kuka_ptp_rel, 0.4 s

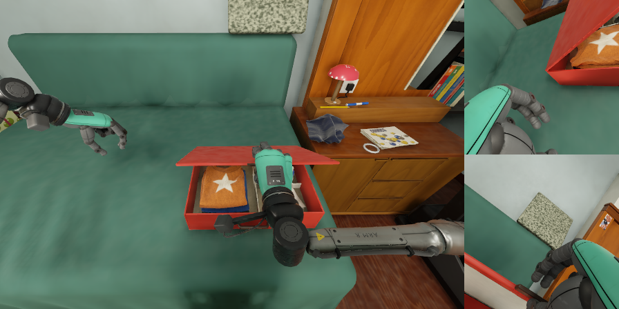R joints 81 46 -98 132 -28 -88 97, 536 -69 291, 77 1 -63, 63 1 77, 20, tips 15 29 125, 24 64 126, 7 64 125, -10 40 66, -21 39 60. L joints 62 54 -27 77 84 -78 -40, 619 360 269, 1 0 -100, -69 73 -1, 34, tips 15 -23 125, 24 -71 125, 7 -72 126, -10 -40 66, -22 -39 59. Torso joints 141. Base. Head 0 27. Camera 207 0 622, 73 0 -68, 0 -100 0

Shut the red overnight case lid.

R: PTP_REL {A1 -4.07, A2 -1.15, A3 -5.24, A4 -1.67, A5 -9.37, A6 -2.82, A7 3.73}
R: GRIP(17.3)
R: SET_thumb({thumb_x 0.1, thumb_y 1.2, thumb_z -0.5})
L: PTP_REL {A1 -0.01, A2 0.03, A3 0.02, A4 0.05, A5 0.02, A6 -0.01, A7 0.02}
L: GRIP(33.7)
